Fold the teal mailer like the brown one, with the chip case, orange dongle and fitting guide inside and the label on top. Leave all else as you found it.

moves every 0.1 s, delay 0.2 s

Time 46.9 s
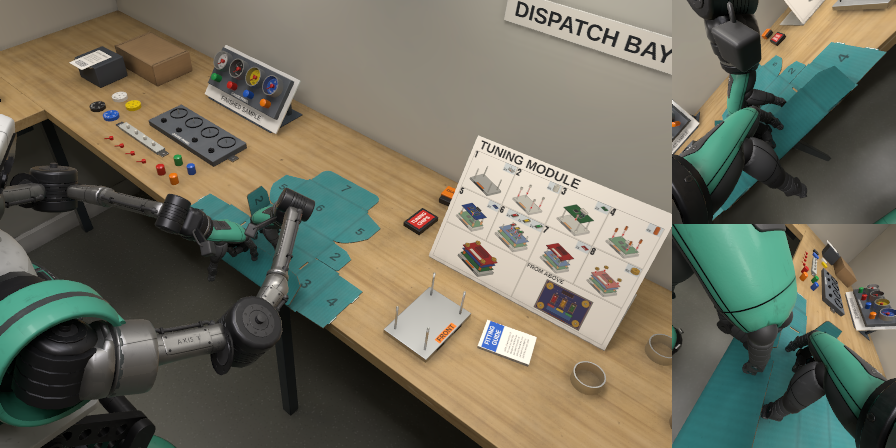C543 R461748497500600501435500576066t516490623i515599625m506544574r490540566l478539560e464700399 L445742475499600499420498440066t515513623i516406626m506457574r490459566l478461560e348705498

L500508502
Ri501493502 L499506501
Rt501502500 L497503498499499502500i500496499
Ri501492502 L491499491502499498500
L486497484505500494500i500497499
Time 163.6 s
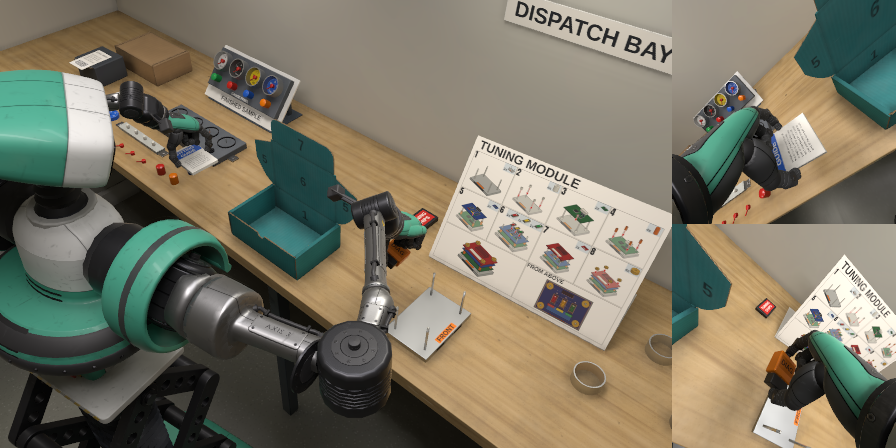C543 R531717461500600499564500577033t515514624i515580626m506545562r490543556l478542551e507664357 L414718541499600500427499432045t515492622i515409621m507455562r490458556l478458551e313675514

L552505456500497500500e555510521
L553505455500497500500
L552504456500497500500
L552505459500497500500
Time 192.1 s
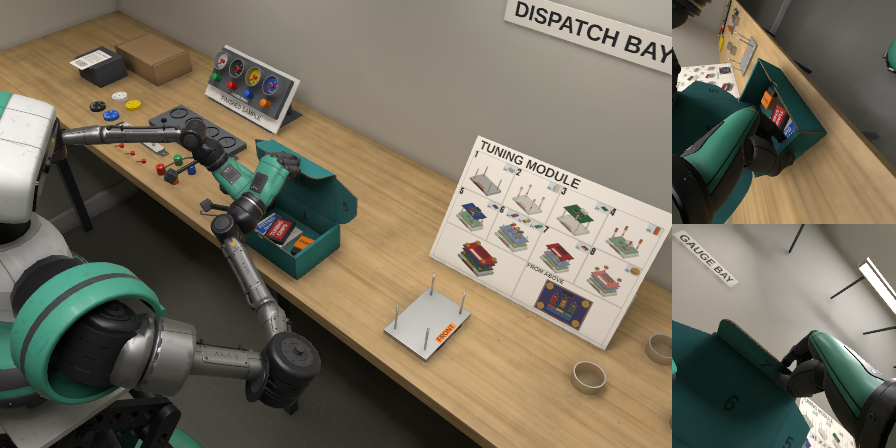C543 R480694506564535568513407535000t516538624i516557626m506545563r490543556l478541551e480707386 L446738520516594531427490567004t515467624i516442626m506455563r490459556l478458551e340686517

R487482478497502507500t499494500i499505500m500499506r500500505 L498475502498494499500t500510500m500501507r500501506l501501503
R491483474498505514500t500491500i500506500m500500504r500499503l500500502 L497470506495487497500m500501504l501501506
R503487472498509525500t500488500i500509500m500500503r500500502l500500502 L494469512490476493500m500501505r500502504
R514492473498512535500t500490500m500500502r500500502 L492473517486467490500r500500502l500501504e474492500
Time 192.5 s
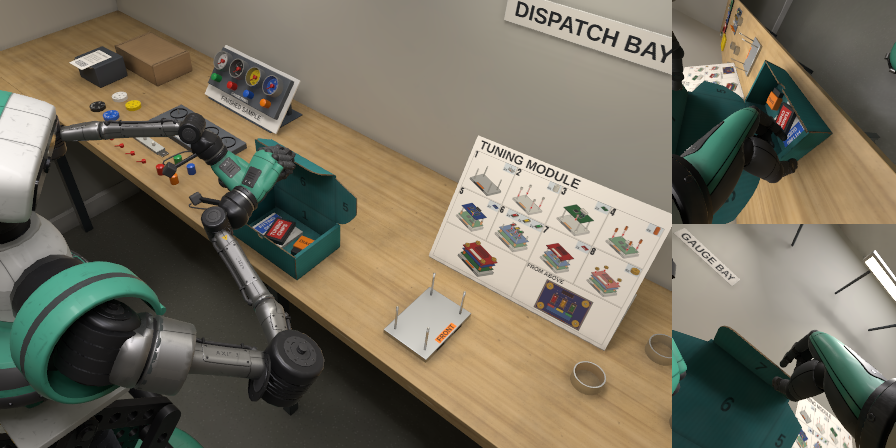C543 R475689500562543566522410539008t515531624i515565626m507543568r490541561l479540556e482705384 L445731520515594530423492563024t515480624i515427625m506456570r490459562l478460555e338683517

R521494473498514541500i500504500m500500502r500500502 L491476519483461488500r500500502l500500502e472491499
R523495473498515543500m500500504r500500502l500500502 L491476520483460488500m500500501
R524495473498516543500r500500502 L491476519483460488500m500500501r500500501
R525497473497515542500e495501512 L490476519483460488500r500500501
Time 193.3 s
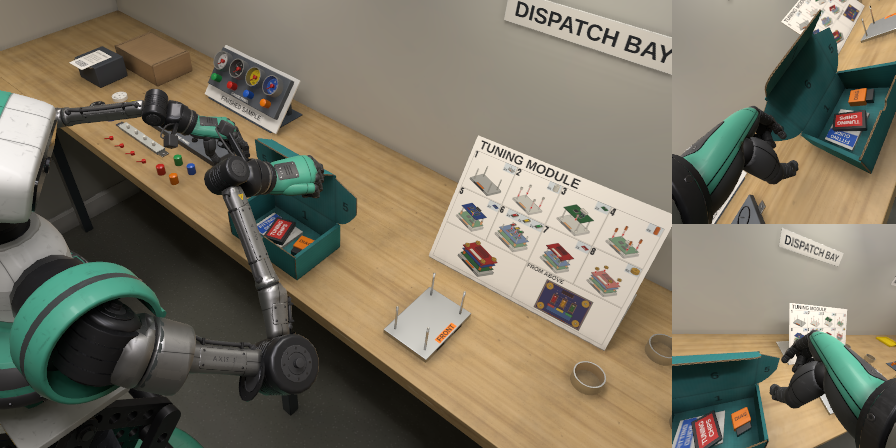C543 R489687478509586550596480517024t515519624i515574625m507543574r490541565l479539559e479708389 L439711534525597507410526464025t515481624i515426625m506456574r490460566l478461559e321678516

R545524527500501501500 L508481509483459489500
R533521528 L510481508483459488500
R517513520 L511483507483461488500
L512485507485464489500e536500504
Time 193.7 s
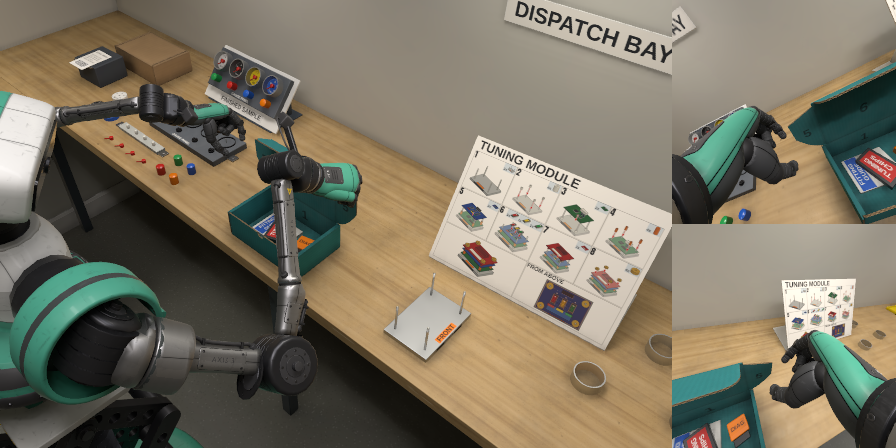C543 R507695485500587549599492514024t515519624i515574625m507543574r490540566l479539559e478708391 L441702539537593502449522417025t515481624i515426625m506456574r490460566l478461559e327680517

L515493507489474493500
L518500507494485497500
R500500500 L513504505497494499500
hold
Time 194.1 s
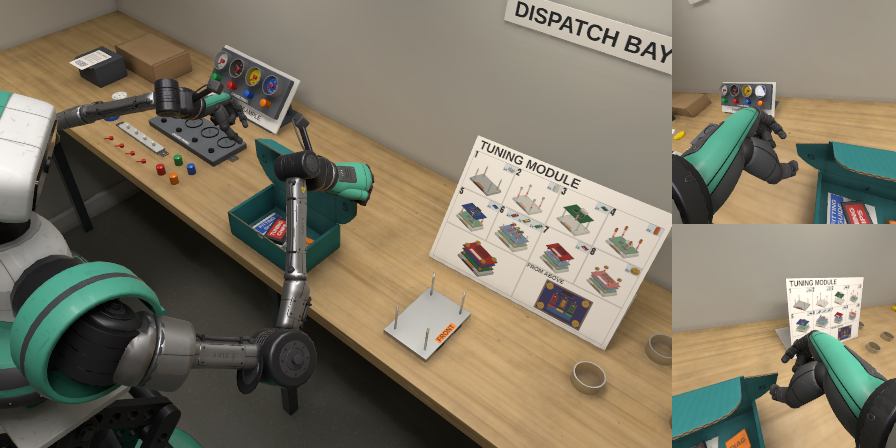C543 R510697489501587549599491513024t515519624i515574625m507543574r490540566l479539559e478708391 L447698542548588504491509401025t515481624i515426625m506456574r490460566l478461559e340681518

hold
L499500499
hold
hold
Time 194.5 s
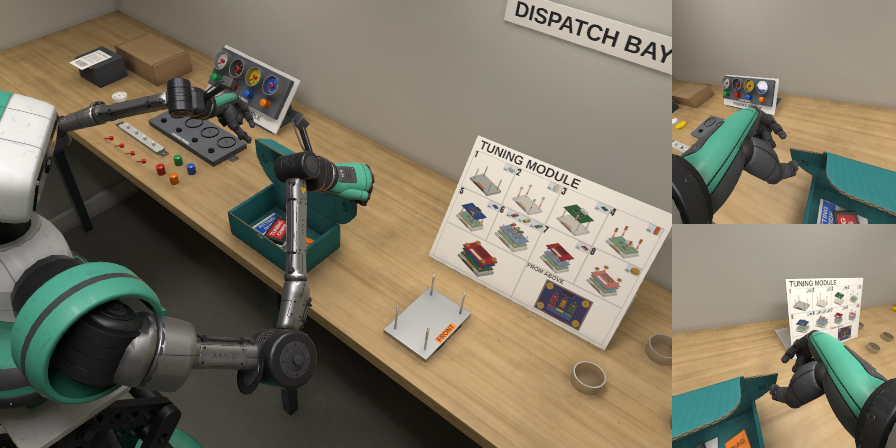C543 R510698489501587549599491513024t515519624i515574625m507543574r490540566l479539559e478708391 L449698543548588504494508400025t515481624i515426625m506456574r490460566l478461559e341681518

R500504502 L502504500
R500509505 L505509500
R499516509 L508517500500500499500
R498520510501500500500 L510521501
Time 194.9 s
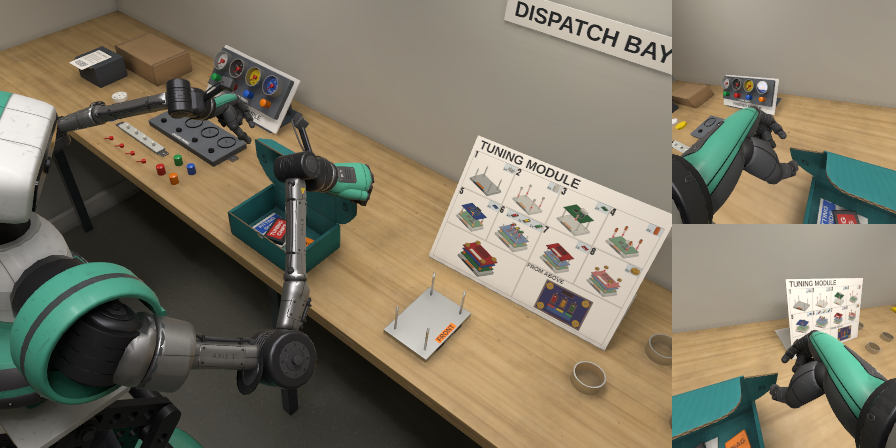C543 R510699489501587549599491513024t515519624i515574625m507543574r490540566l479539559e477709391 L450700543548588504494508400025t515481624i515426625m506456574r490460566l478461559e342682517

R498519509 L509520501
R499514506 L507513500
R500506503 L504506499
Re502498499 L501502500
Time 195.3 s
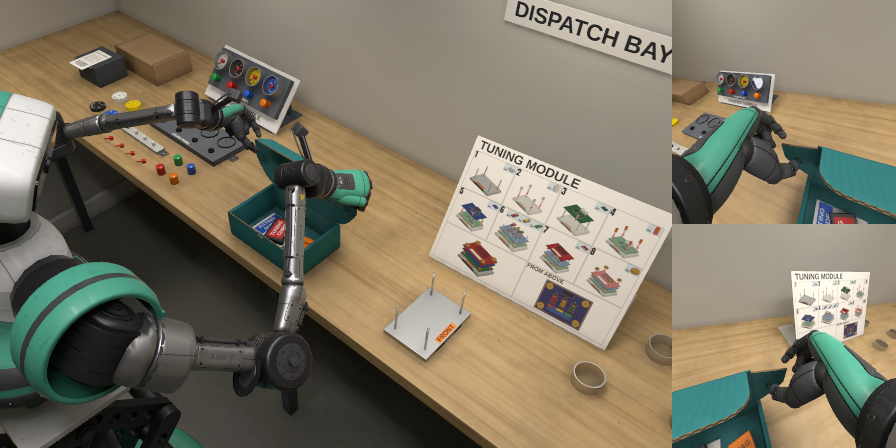C543 R509706493501587550599491513024t515519624i515574625m507543574r490540566l479539559e475711392 L454707543549587504494508400025t515481624i515426625m506456574r490460566l478461559e344685517

hold
Rt500503500i500497500 Lt500497500i500502500
Rt500505500i500495500 Lt500495500i500504500
Lt500495500
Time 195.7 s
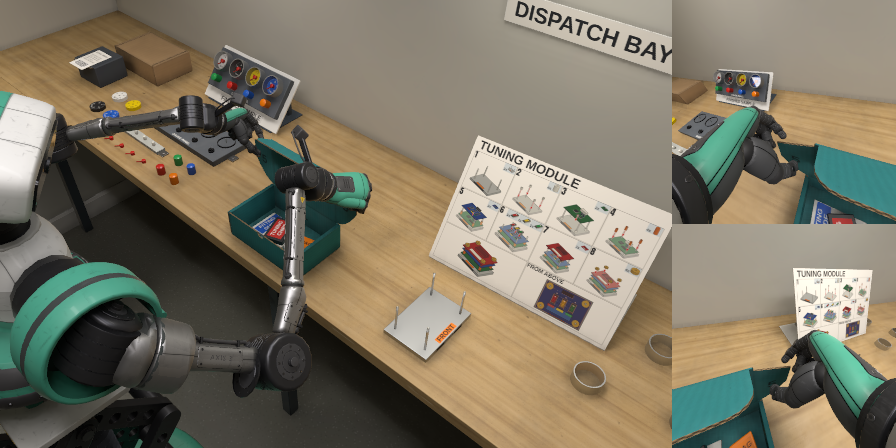C543 R509707493502587550599491513024t515519624i515574625m507543574r490540566l479539559e476711391 L454708543549587504494508400025t515481624i515426625m506456574r490460566l478461559e344685516

Rt500504500i500495500 Lt500496500i500504500
Rt500504500i500495500 Lt500496500i500504500
Ri500495500 Lt500496500i500504500
Rt500504500i500495500 Lt500496500i500504500
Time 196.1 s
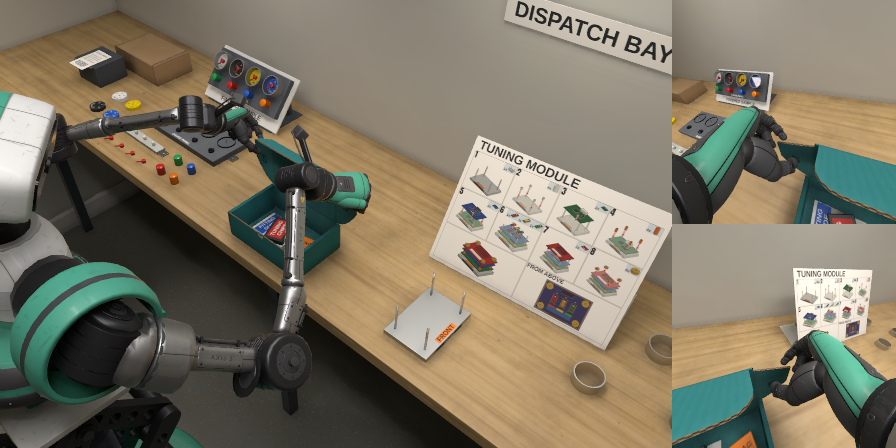C543 R509707493501587550599491513015t515525624i515568625m507543574r490540566l479539559e476711391 L454708543549587504494508400017t515475624i515430625m506456574r490460566l478461559e344685516

Rt499504500i500495500 Lt500496500i500504500
Rt499504500i500495500 Lt500496500i500504500
Rt500504500i501495500 Lt500496500i500504500
Rt500504500i501494500 Lt499496500i500504500
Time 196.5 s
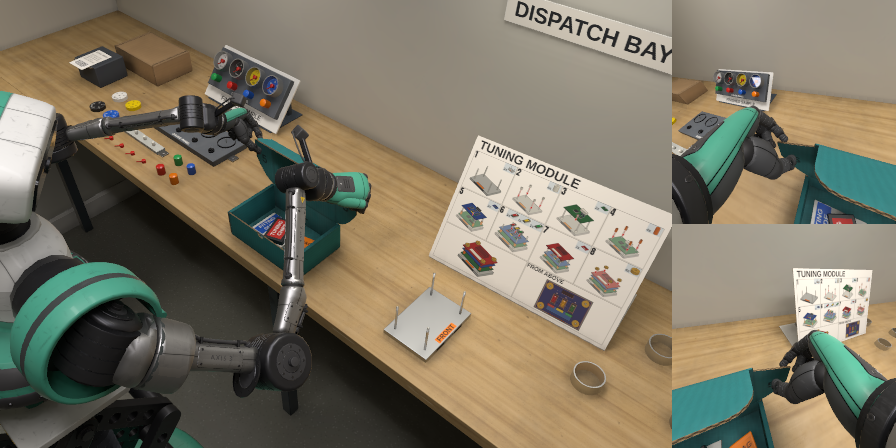C543 R509707493501587550599491513009t515529624i515563626m507543574r490540566l479539559e476711391 L454708543549587504494508401010t515471624i515434625m506456574r490460566l478461559e344685516

Rt500504500i500494500 Lt499496500i500504500
Rt500504500i500494500 Lt499496500i500504500
Rt500504500i501494500 Lt500496500i500504500
R499500500t500504500i501496500 Lt500495500i500505500
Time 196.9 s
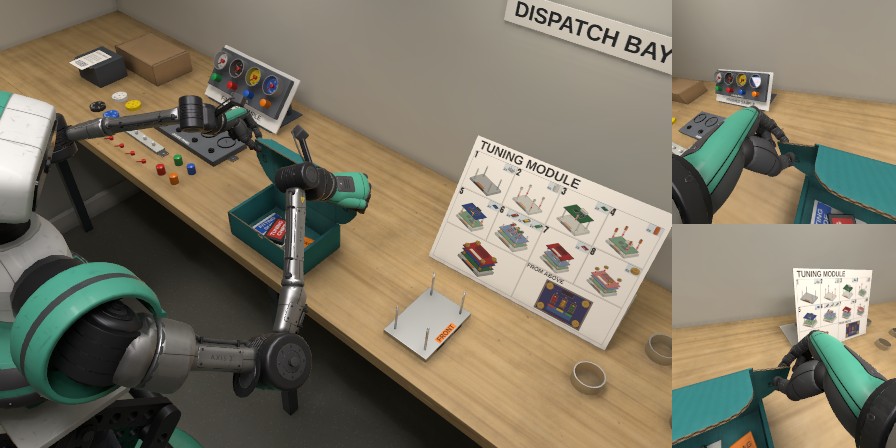C543 R509707493501587550599491513001t515534624i516557626m507543574r490540566l479539559e476711391 L454708543549587504494508401003t515466624i515439625m506456574r490460566l478461559e344685516

Rt500501500 Lt500495500i500505500
Rt501510496i502487495m500500499r500500499l500500499 Lt500495500i500505500
Rt503520492i504477490m500500497r500500497l500500497 Lt501495498i501505498
Rt504529487i505472485 Lt502485494i503515494m500500497r500499498l501500498
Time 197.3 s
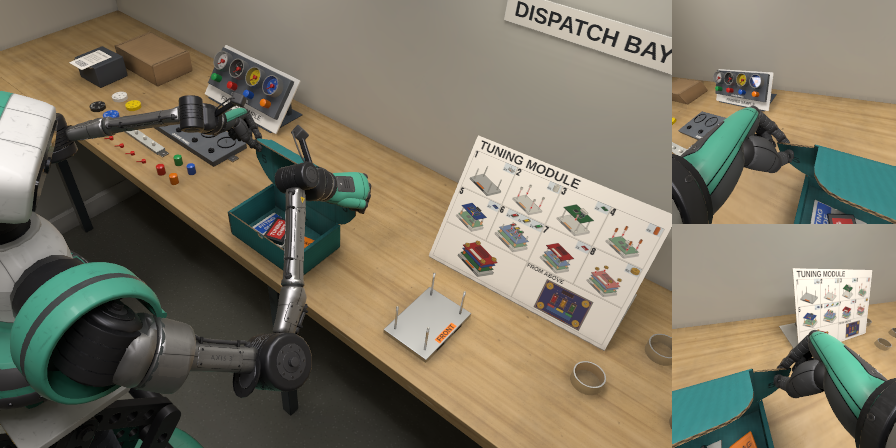C543 R509707493501587550599491513000t514535625i517552626m507543574r490540566l479539559e476711391 L454708543549587504494508401000t514462625i516443626m506456574r490460566l478461559e344685516

Ri505477487m500500497r500500497 Lt504476488i505524487r500500497
R500499500500501500500t505531487i505476488m500500497r500500497l501501498 L500499500500499499500t504474487i505525487m500500497l501500497
R498499498500504500500t506529487i505475487m500500497l501501498 L498499497500496499500t504474488i504525487m500500497r500500497
R495499495500508500500m500500497r500500497l501501498 L496499494500492500500t505475488m500500497r500500497l501500498
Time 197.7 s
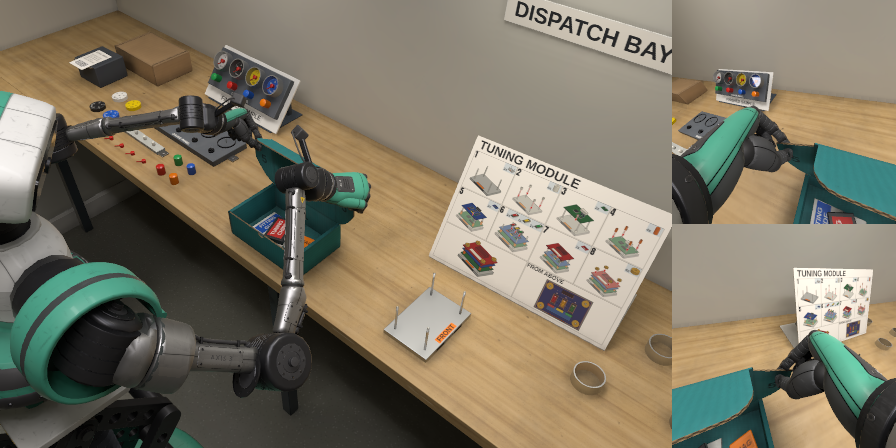C543 R509707494501587550599491514000t513537624i517549625m507543571r490540562l479539556e476711392 L454708543549587504494508400000t514459623i517446625m506456572r490460564l479461558e344685516

R490500492500512500500m500500497r500500497l500500498 L494500489500487500500m500500497l500500498
R487500492500515499500 L494500485500485500500m500500497r500500497l500500498e512499499
R486501493500513500500t507528487m500500497r500501498l500500498 L495500484500488500500
R487500496500508500500 L497499487500492500500t506476489m500500497r500499497l500499498
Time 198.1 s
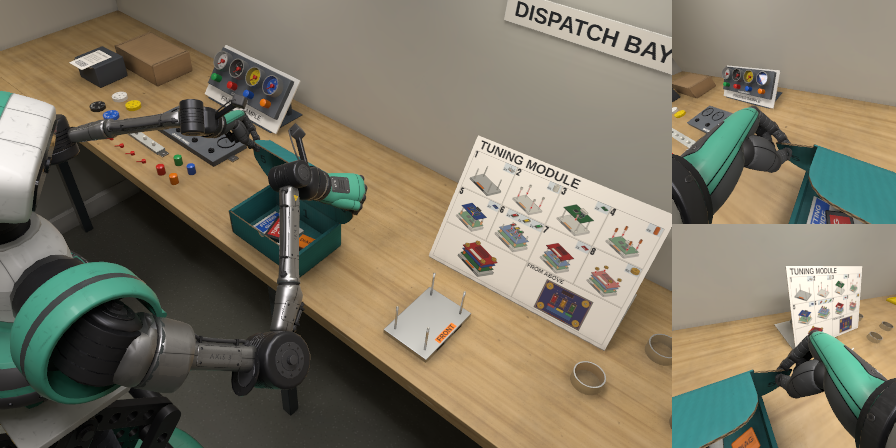C543 R507707491507587549600491501000t513538624i517550625m507543567r491540559l479540554e474712394 L452708541549587510507508401000t514458623i518446625m507456568r490460561l479460555e347686516

R491501498500504500500 L499500491500496500500
R495500501t508527488m500501498r499501499l500501499 Lt509479490i504525487m500500497r500499498l500499498
hold
hold
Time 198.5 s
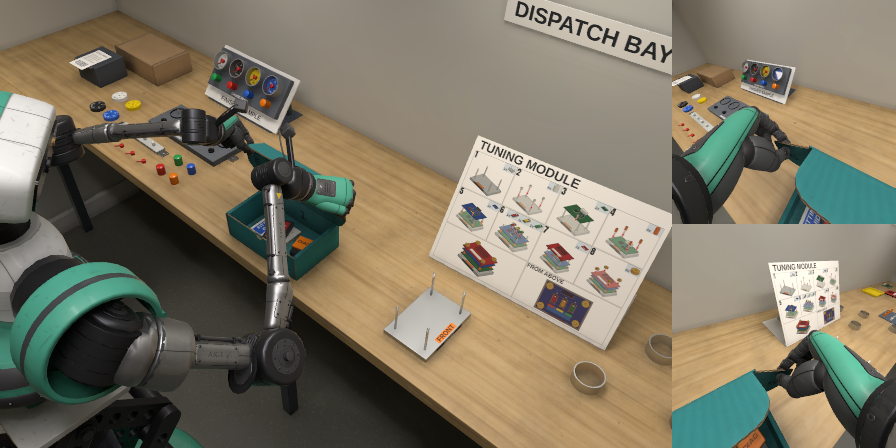C543 R504707489513586549599491490000t513539623i517550625m507543564r491541558l479540552e473713395 L450708537547587516518508402000t511456622i518446625m507456565r490459558l479460553e349686516

Rm500501499r500501499l500501499 Lt510479490m500499499r499499499l500499499
R496500501 L501500496
R492501499502499499500 L499501491501500498500
R486502497505499499500 L497502484502499495500t511479490r500499499
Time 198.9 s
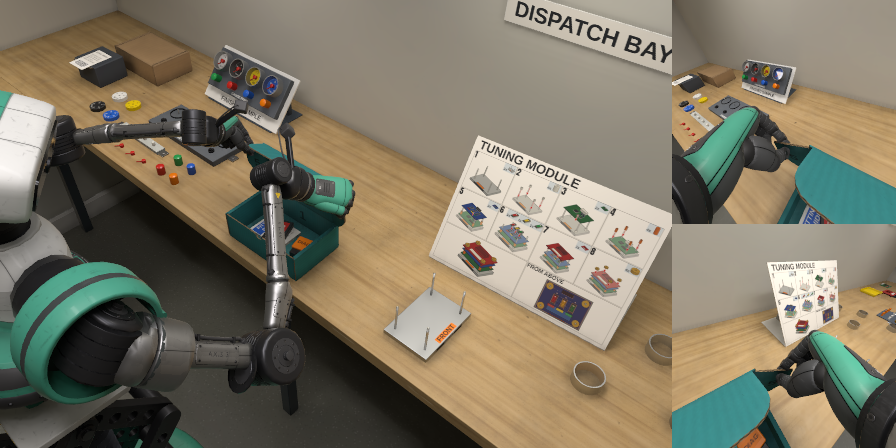C543 R504707489513587548599491490000t513539623i517550625m507545563r490542556l478542551e473713395 L450708537547587516518508402000t511456622i517446625m507456563r490459557l478459552e349686516

R480504495508499499500 L496504477502499493500
R475503497508499498500 L497504473502499492500
R474503502506499498500 L503505473502499494500
R475504506506499499500 L508506475502500495500
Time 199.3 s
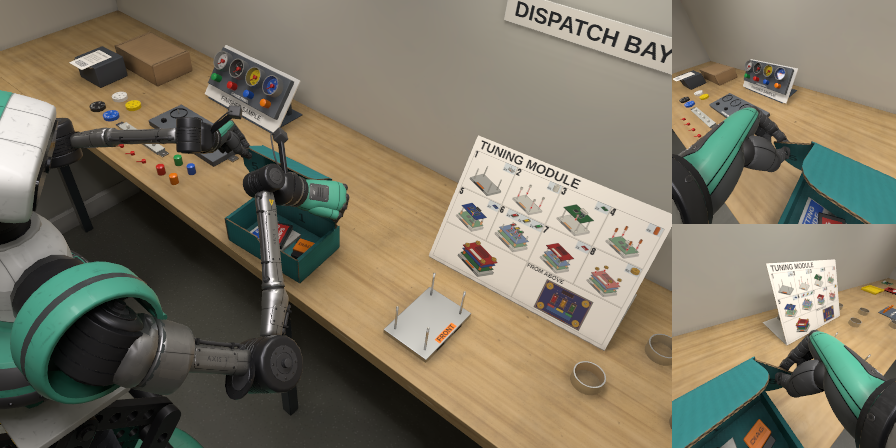C543 R499708488514583555599490489000t516539624i517551625m507545562r490542556l478542551e470717391 L449709532553583519520510403000t512456622i516445625m507455563r490458556l478458551e346689515

R478507503510499498500e493511489 L507510478503500492500
R480512498515498497500t496524489r500501500e492515475 L501514479505501487500t511480491i505526487r500499500
R481516492519497497500t492522490i506469485e490519461 L496519481506502482500
R482520490521496497500e488519453 L492521484507503480500
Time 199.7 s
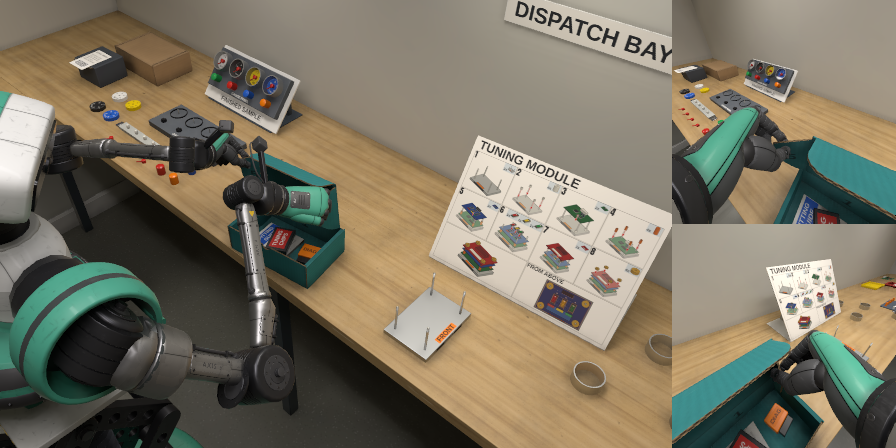C543 R491709488519575563598487487000t526541623i516554626m507545562r490542556l478542551e468721386 L449710524560576524524512404000t514455622i516444625m507455563r490458556l478458551e346693514

R484523490523495497500e487516450 L490523487507503479500e473516494
R486524491523495496500t492524489i506469484e486512451 L490524489507503478500t504476488i505524488e475515492
R488525491523495496500e484508455 L492525489507503478500
R490526492523496497500e483506461 L493526489507504478500e480523485
